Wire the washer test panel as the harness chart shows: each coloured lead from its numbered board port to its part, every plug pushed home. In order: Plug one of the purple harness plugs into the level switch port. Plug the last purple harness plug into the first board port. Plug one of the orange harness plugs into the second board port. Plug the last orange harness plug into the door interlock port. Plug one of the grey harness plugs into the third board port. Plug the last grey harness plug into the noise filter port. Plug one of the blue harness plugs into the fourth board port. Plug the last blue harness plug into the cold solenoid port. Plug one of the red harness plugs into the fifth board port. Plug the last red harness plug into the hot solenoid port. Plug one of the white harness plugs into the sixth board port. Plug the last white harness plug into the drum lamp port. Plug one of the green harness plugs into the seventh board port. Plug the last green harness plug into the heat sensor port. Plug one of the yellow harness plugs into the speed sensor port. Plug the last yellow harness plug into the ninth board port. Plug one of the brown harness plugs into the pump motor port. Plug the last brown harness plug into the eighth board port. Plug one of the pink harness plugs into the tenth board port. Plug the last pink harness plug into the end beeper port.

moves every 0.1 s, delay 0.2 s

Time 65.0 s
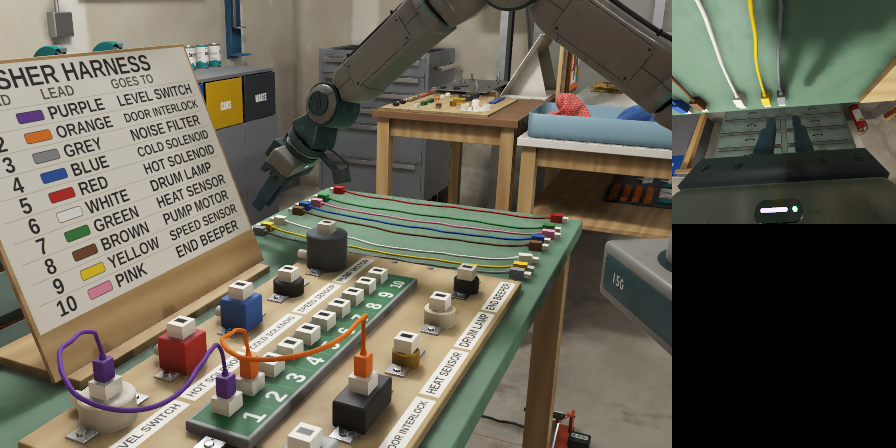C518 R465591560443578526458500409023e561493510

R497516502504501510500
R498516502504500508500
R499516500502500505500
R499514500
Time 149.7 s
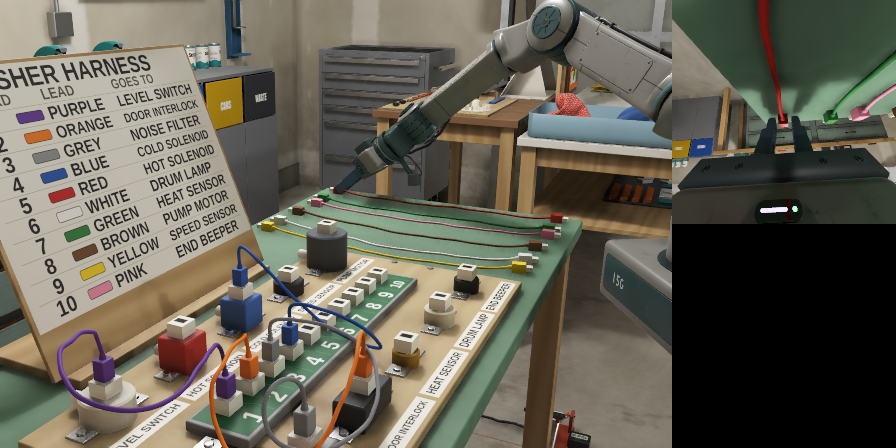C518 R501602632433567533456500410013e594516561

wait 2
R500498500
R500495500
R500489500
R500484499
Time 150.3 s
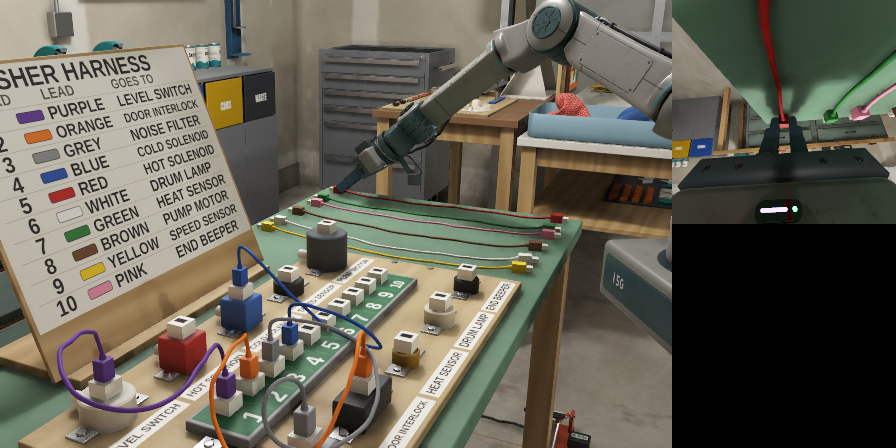C518 R501601632433567533456500410013e594515561

R500478495499501500500
R500474491497502499500
R499469484495503498500
R499466477493504497500
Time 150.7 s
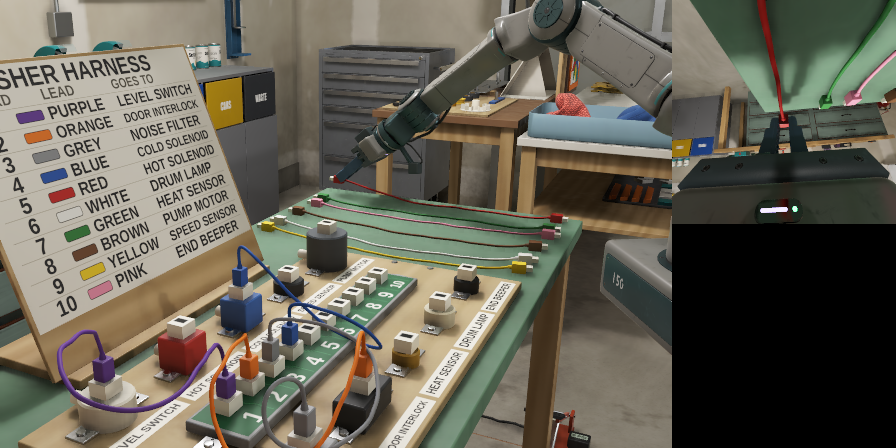C518 R501593630434568532455498411013e593508557

R498464470491506497500
R498463465489507496500
R498463460487508496500
R498463457486508496500
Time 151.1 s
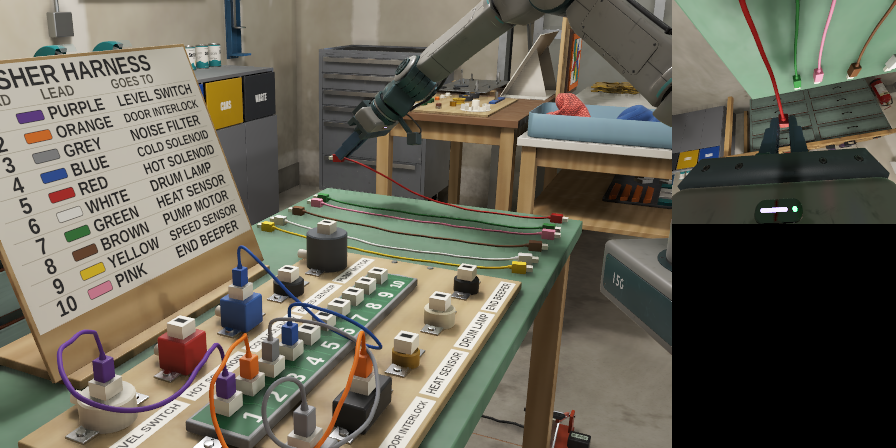C518 R501578618439574528448489415013e587493543

R498463456486508495500
R498463456486508495500
R498463456486509495500
R498464455487509495500
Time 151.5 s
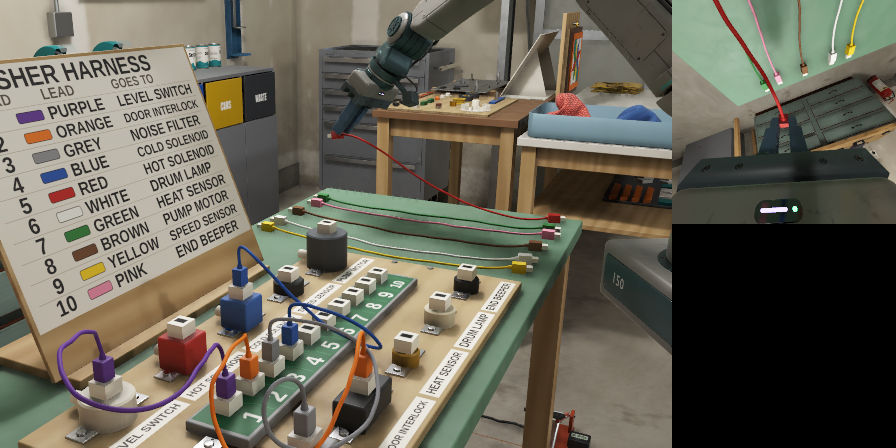C518 R500562600447582520437477426013e584481526

R498467454487509495500
R499470452486509495500
R500475450486509495500
R502480448486509495500
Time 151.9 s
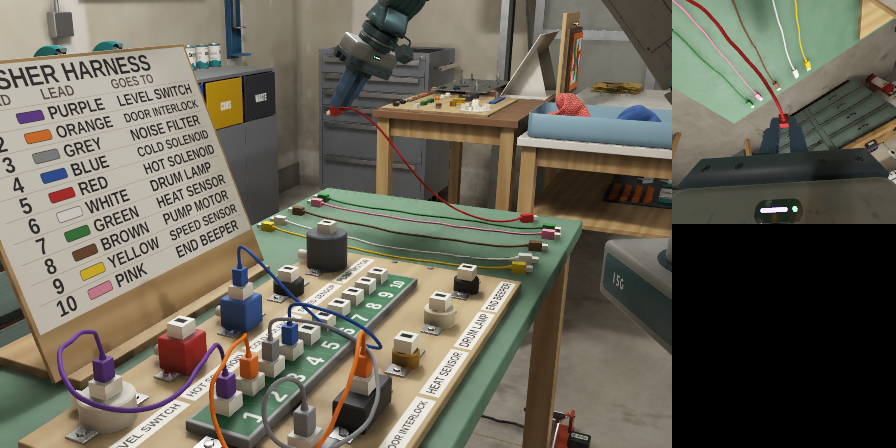C518 R500548581455589510426469441013e584473512

R503486444486510494500
R504490443486511494500
R504493441486511494500
R505494441486511494500
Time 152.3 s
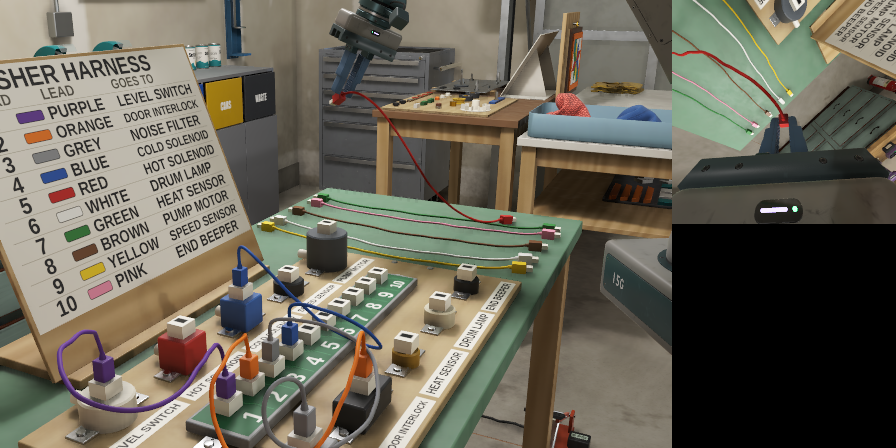C518 R501541558462593499415465460013e588467502

R505494441486511494500
R505494441486511494500
R505494441486510494500
R505494441487510494500
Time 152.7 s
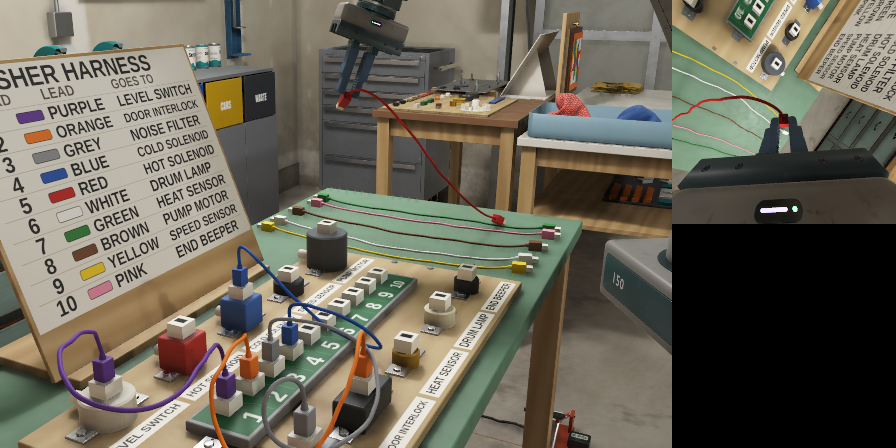C518 R504538533469594486408466481013e593463493

R503497443487510494500
R500502444487510495500
R497509446487510495500
R495514448488509496500
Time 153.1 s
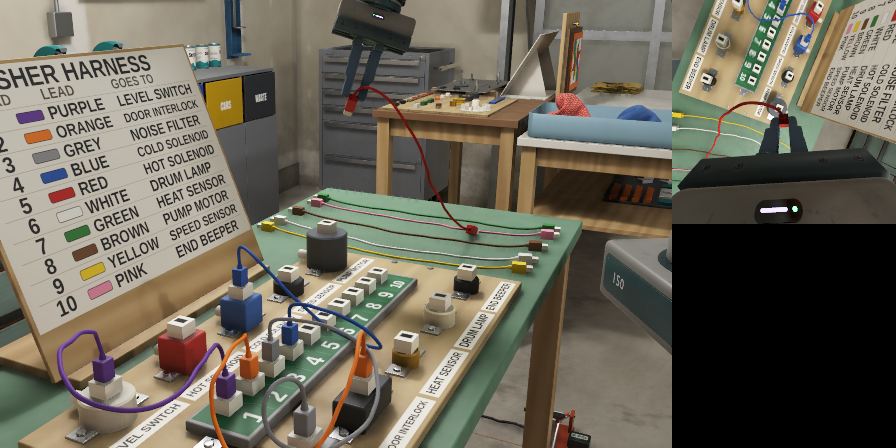C518 R505537508473592473404473502013e597461488

R492521450488508496500
R489526451488508497500
R488529453489508497500
R488530453489507498500
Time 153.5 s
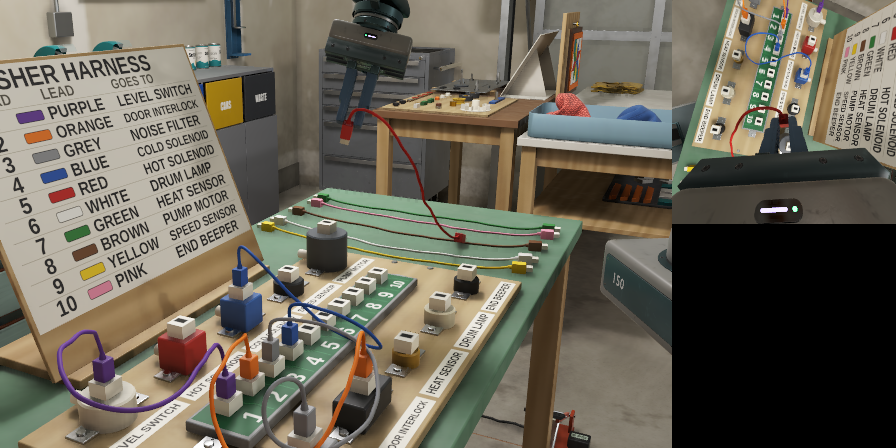C518 R502546487474588460404480518013e594462485

R487531454489507498500
R487531454489507497500
R487531454489508497500
R488531455489508498500
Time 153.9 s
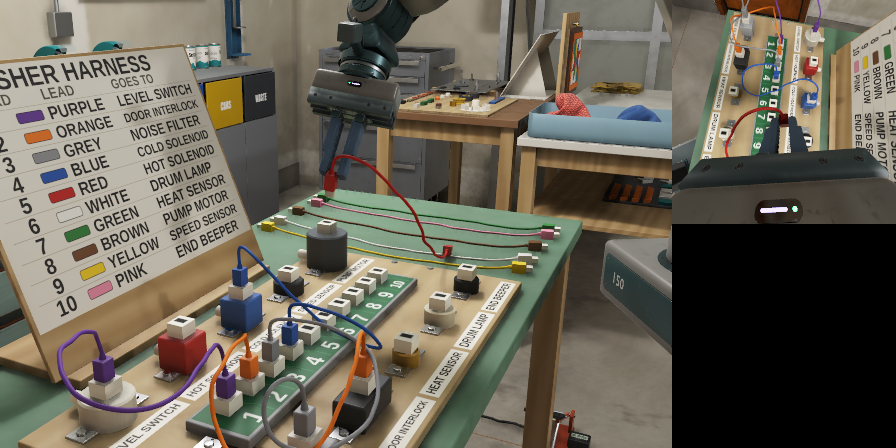C518 R496559467473582449406488531013e586466482

R489531459490507498500
R489530465492505498500
R492529473493504499500e479516494
R494526480495504499500e482514496
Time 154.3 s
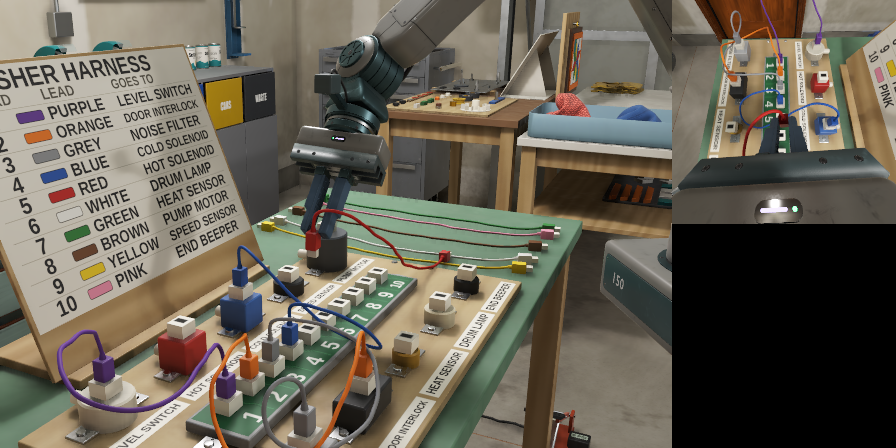C518 R491572449471575441409497541013e576472480

R497521487497503500500e486511499
R498516493
R499512498499500500500
R500507500
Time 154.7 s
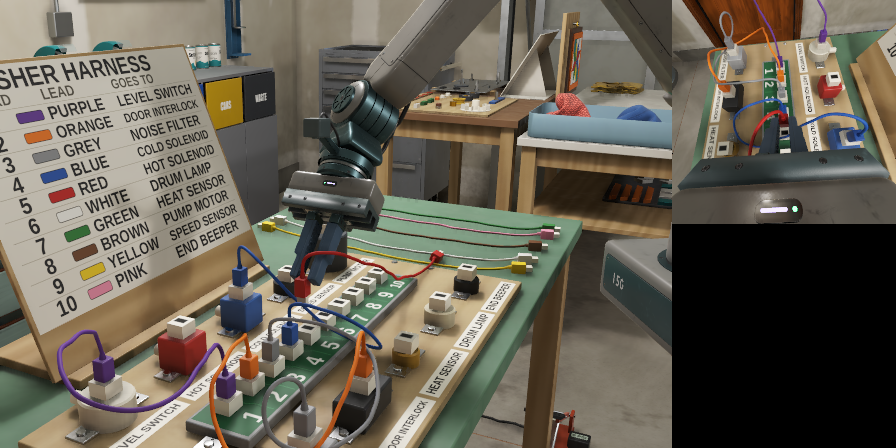C518 R490582443469572438410500545013e570477479

hold
hold
hold
R501504502501500500500
R503508505502500500500
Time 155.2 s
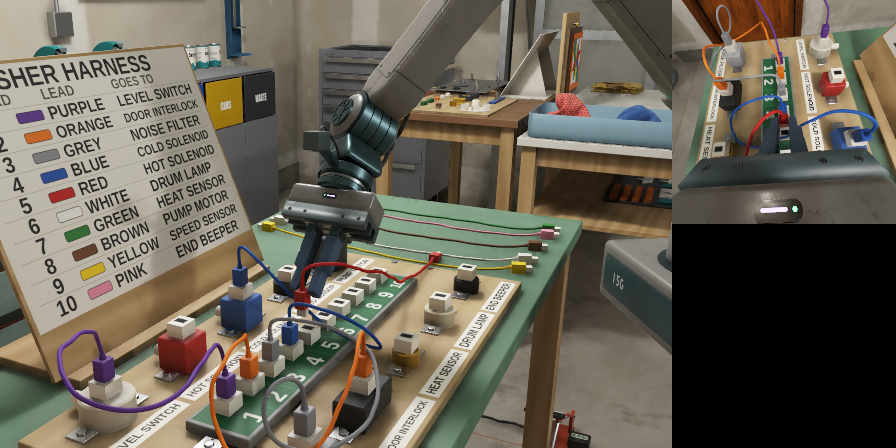C518 R490584443469572438410500544013e568478479

R504510506
R503510506
R502509503
R501507500
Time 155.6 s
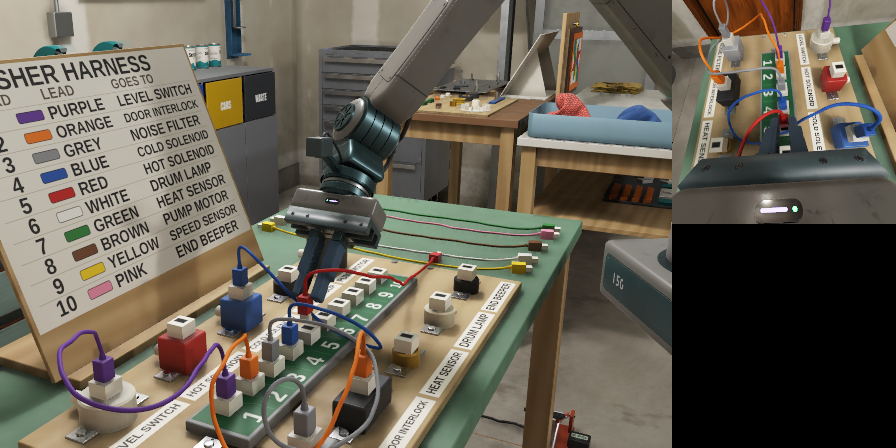C518 R491587444469573439410499544013e567479480

R500507499
R500507499500500499500
hold
hold
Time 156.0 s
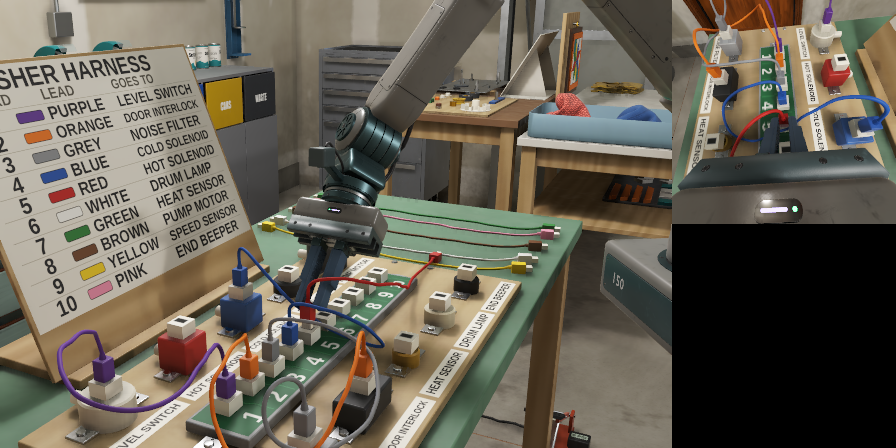C518 R491589445469573439410499544013e566480481

hold
R499507499
R498510498502500499500
R498512497
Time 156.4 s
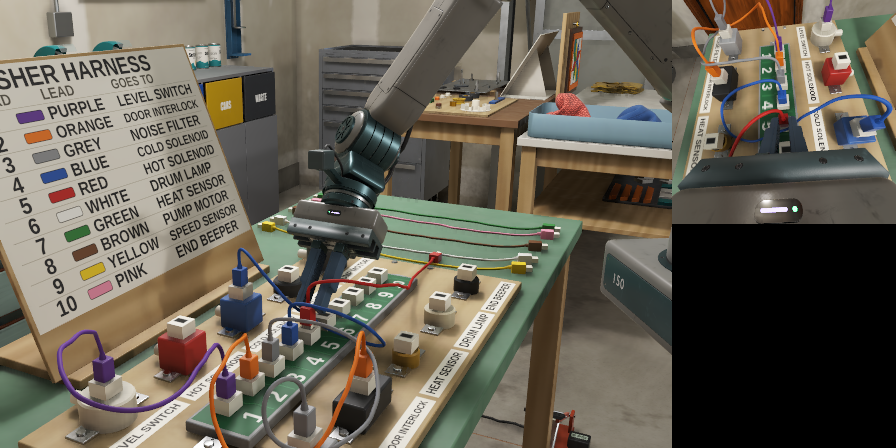C518 R491590445469573438410500544013e566480481

R498514497
R499511498
hold
hold
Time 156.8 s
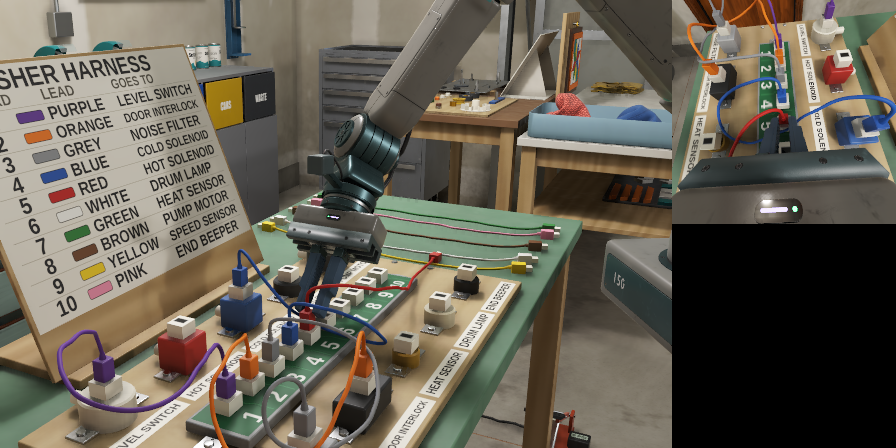C518 R491591445469573439410499544013e565481480

R499505499501501499500
R500500500
R500498500500500500500
R500497500
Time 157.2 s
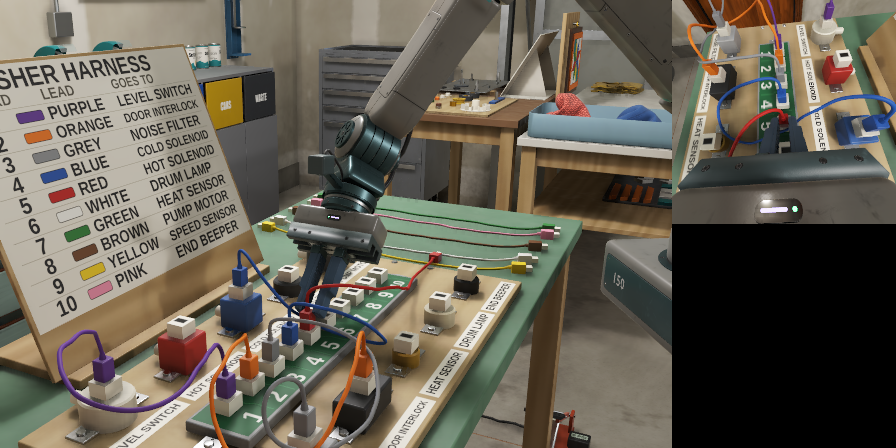C518 R491591445469573439411500545013e565481480

hold
R500496500500500500500
hold
hold
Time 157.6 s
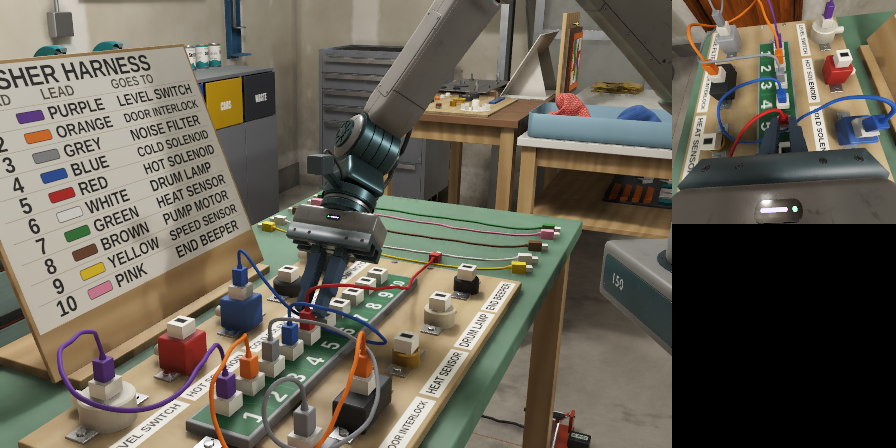C518 R491591445470574439410500544013e565481480

R500499500
R500501500
R499502500
R499502500500500500512
